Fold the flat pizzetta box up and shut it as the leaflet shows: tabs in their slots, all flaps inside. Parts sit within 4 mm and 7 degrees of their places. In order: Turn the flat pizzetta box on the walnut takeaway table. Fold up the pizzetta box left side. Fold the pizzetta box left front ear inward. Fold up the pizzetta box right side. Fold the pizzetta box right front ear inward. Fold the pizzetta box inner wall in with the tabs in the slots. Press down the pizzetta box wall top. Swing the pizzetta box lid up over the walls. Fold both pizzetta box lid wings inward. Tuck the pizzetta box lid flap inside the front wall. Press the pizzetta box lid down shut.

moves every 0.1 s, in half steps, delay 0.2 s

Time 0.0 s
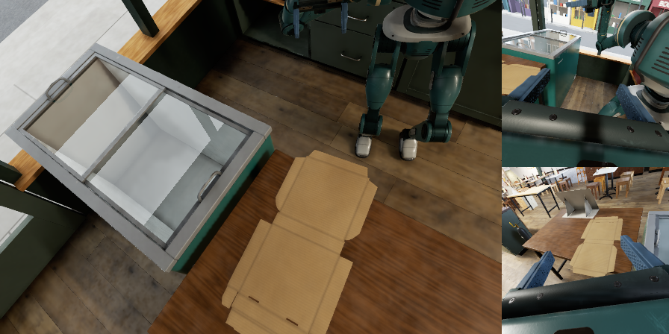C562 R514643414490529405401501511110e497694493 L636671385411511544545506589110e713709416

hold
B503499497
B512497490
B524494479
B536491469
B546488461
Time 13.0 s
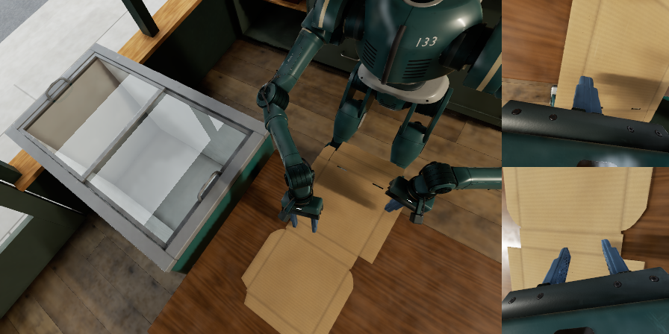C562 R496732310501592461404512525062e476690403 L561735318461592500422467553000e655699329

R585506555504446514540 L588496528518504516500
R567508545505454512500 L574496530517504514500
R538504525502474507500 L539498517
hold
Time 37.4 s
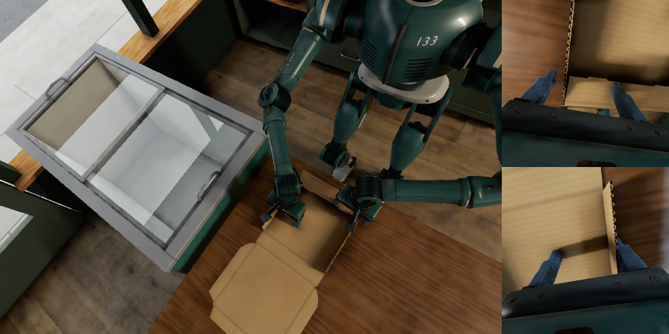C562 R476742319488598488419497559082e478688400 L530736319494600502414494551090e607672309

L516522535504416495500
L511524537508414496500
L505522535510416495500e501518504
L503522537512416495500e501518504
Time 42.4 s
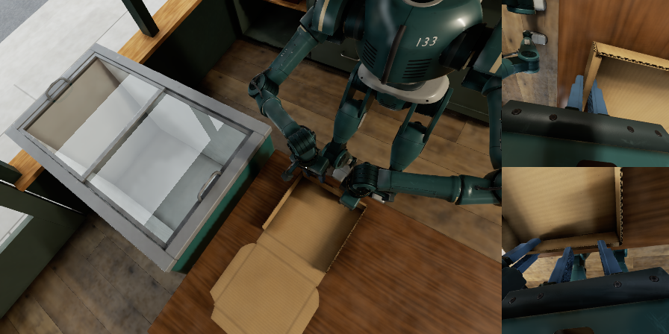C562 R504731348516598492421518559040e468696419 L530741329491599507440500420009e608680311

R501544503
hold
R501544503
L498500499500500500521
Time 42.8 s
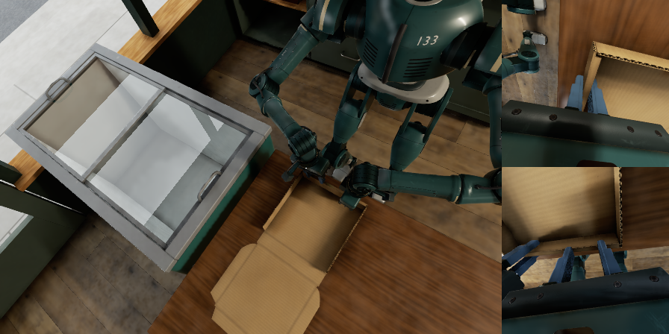C562 R504731347515599492421516559040e468696418 L530741329491599507441500420009e608680311

L500504500
L500506500498502499500
L501504498
R501538503 L499496497
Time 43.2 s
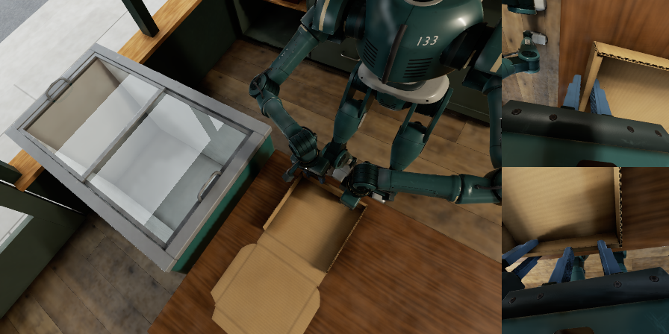C562 R504731347514599493421516559040e468696418 L530741330491599507440500420025e608680311

R503510503 L497474495
R497480501 L499456497
R470472488499500502500 L499450502501498498500
R443478473498500512500 L502456501498506499500
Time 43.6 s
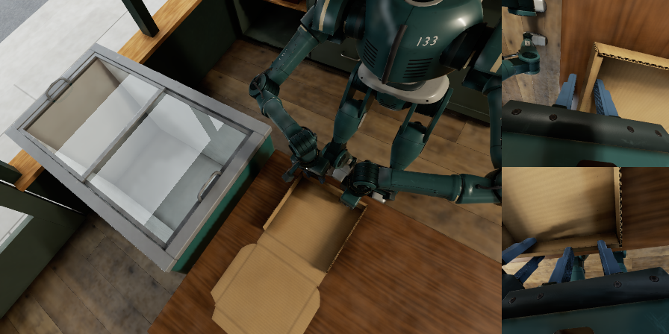C562 R504731348515599494421516559040e468696418 L530737329491599506440500420030e608678311

R426498463498500518500 L508468482491540503500
R416510460498500520500 L514474463481576507500
R416514462500500521500 L516476457474592508500
R421516464500502519500 L514476458474596508500
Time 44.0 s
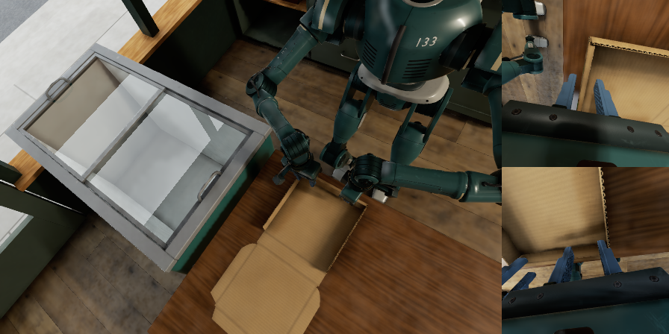C562 R491728342506600493420509559040e467690415 L531729327491600503426495433030e610673309

R451528476498502512500 L514476458474598508500
R483546493 L514474456474596508500
R500554500 L514474458474596508500e545472496
R502548501 L512476464477590507500
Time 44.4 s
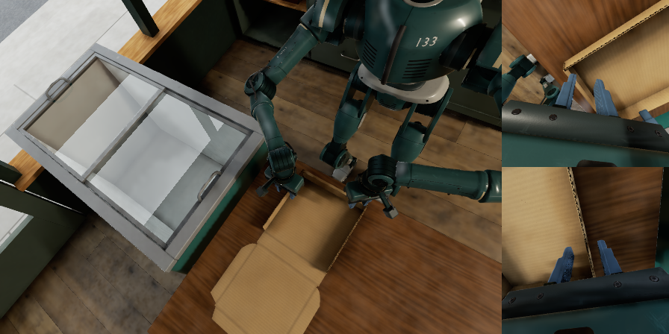C562 R478733336495600493420500560040e467689413 L534723318483598493401483500030e619668308

R500530500 L507486477484558503500
R500512500
hold
L500502500500500500500
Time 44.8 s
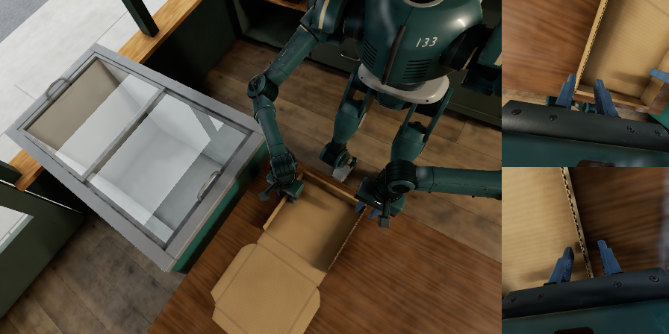C562 R478741336495600493420500560040e468692414 L536719312475596491416483551030e624665307

hold
hold
L500500500
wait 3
L502500501
hold
L500500500
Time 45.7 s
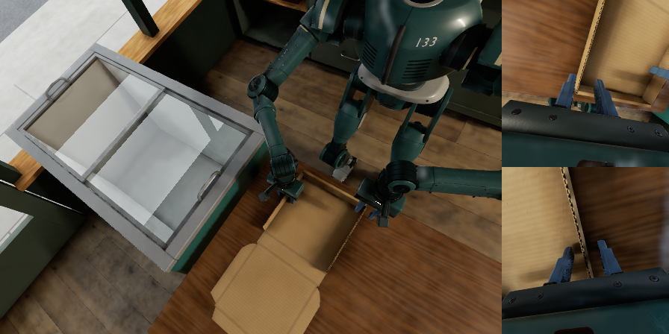C562 R478741336495600493420500560040e468692414 L536719312475596491416483552030e624665308

hold
R500500500500500500460 L501496492501514503530
L501490477503538505500
L502484467503554509500
L501482465503560509500
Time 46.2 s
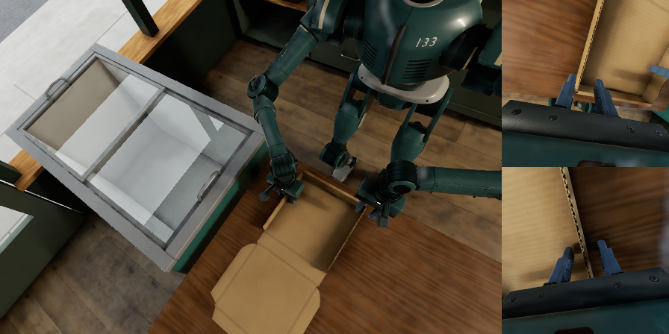C562 R478741336495600493420500560034e468692414 L537718310473596493420482558038e626665308

L503484465501560509500
L503484463501560509500
L505484464503560509500
L503482463503562509500
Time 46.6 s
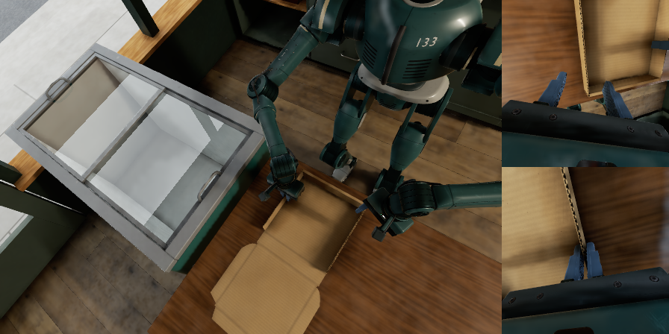C562 R478741336495600493420500560003e468692414 L537715303468594509454476585060e629665308

R504494506494498506500 L498484461495556515500
R512482516482498515500e486512536 L489486456481546525500
R517474524472498521500 L482486452472540535500
R519472527469498524500 L481484450471538539500
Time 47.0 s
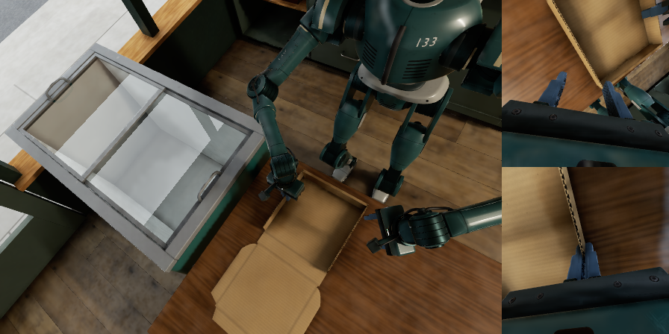C562 R479740337492599489420500560002e467693417 L537711295465591522495475597060e627666308

R520472530467498523500 L479484449471538539500
R520474530469498524500 L478484451473538539500
R519474527469498524500 L479484453473538539500
R519472527469498524500 L480482451471536539500
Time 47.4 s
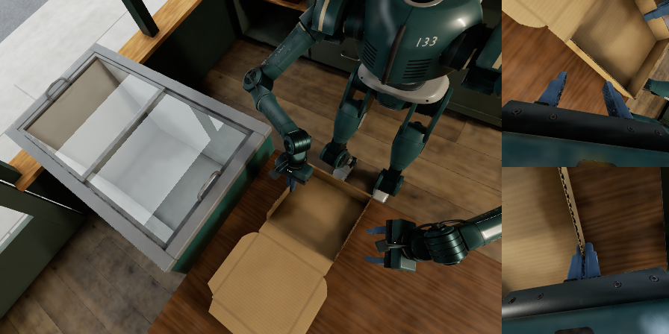C562 R483733343477592467419501559002e463694428 L533708284446582516527499596060e630670309

R521470528467498523500 L480482451471538539500
R520470530467498523500e495504534 L479482453471538539500
R515474524475498519500e491492522 L473488472477530532500
Re493490508 L459496504490516518500
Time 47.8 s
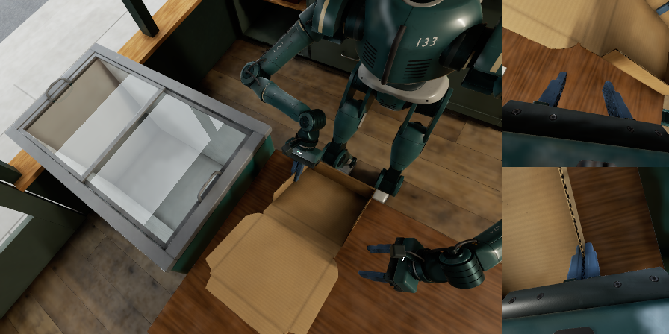C562 R487726348463577447419500558002e461696436 L529704274429568519549529582060e626675309

R500496500497500501500 L449502528499506508500
L445502533
R501502498501500498500 L458500526501500503500
R497506495506500494500 L479496514
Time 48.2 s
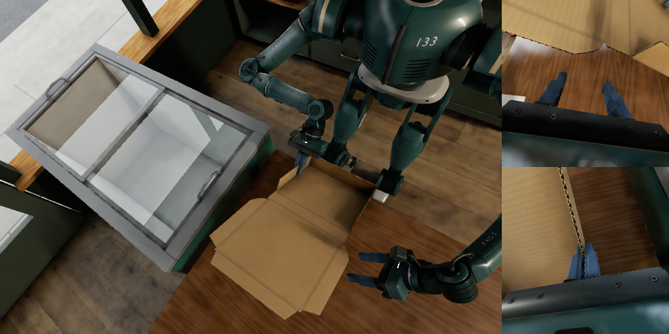C562 R488724351459570442418500558002e460695437 L520703275423559523553541574060e620677310

R494510492511500491500 L495496503
R493510489511500491500 L500496500
R492512491514500490500 L502494501501500498500
R493518489521502488500 L501490503501500496500
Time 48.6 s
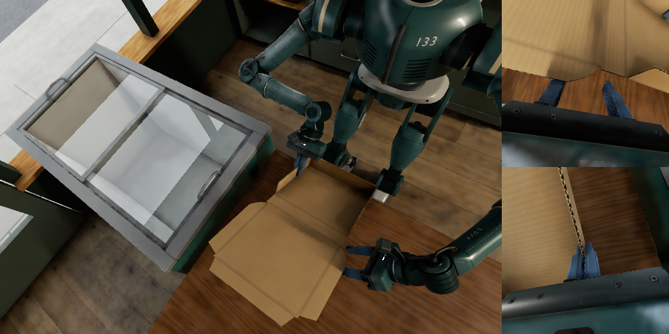C562 R488726349462575446418500557002e460694436 L516703277422559523552541575060e618677310

R491522489526502485500 L501488503502498494500
R491524489528502486500 L503488503502498494500
R490526491530502485500 L505486504499498491500
R492532493535502482500 L504484506495494482500
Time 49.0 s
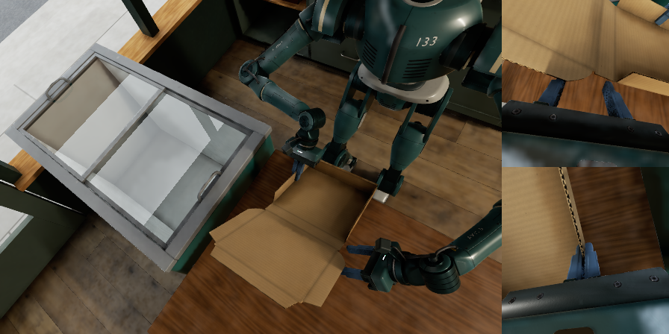C562 R486729347471585455418502557002e461693432 L516701278424561523553538576060e618675309

R492536493538500481500 L506484508495492477500
R493536496538500481500 L508482509495492475500
R496532492535500482500 L511480512493492470500
R498530493528500484500 L515472519488490458500
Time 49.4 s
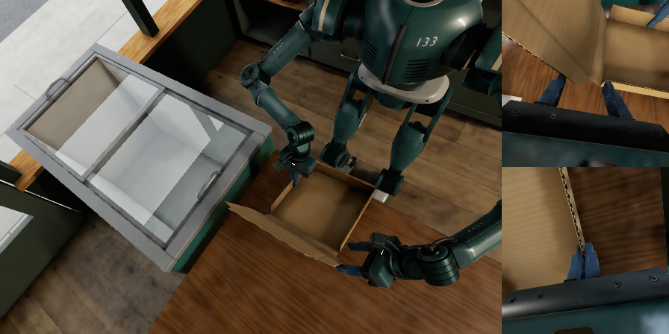C562 R484736345484596475418502558002e463693425 L517698279432571518554533577060e618669308

R496524499523500488500 L523466533481488454500
R498512499514500494500 L532462544476488457500
R498502499 L540464551474488462500
R499502502506502500500 L542464553474488464500e499440504
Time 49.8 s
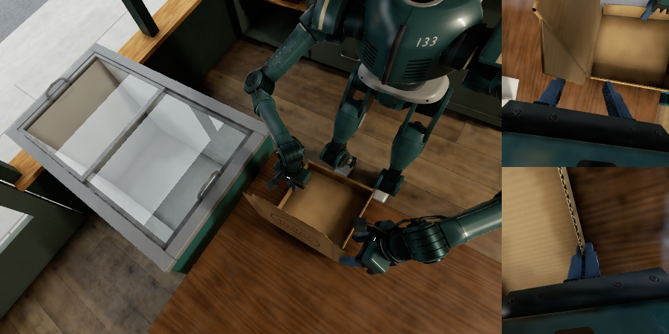C562 R484741344496600493418501558002e466693419 L521692284455589505556524579060e615657307

R499502502505502497500 L533470542478492470500
L514484521
hold
L500502500
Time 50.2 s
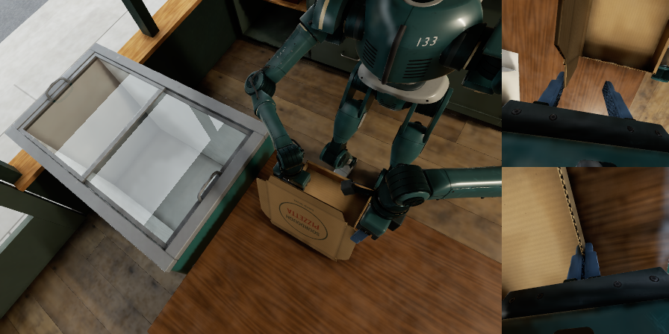C562 R484741344496600494418500557002e466692419 L528685294477596486556525579060e614648308

L500500500500500500500
L500500500
hold
L497502495500500500460
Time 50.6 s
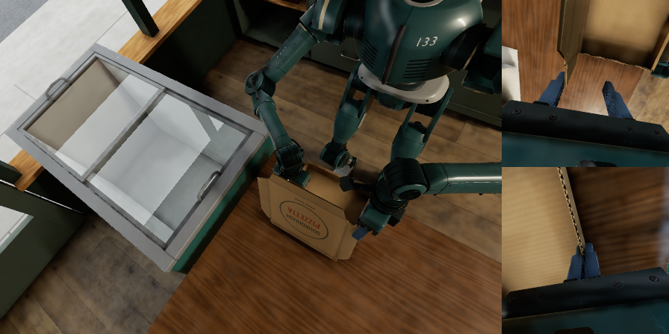C562 R484741344496600494418500558002e466692419 L529685294478596486556525579060e614648308

L494506487500500500460
L491510482500500500460
L490512480500500500460
L488508479500500500460
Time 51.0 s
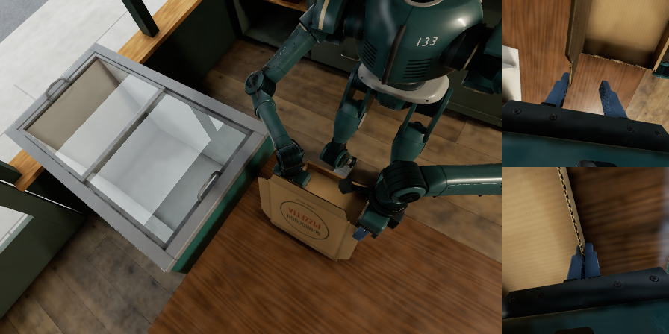C562 R484741344496600494418500558002e466692419 L528686292478596486556525579040e613648308

L486500479
L489496482
hold
L499500497
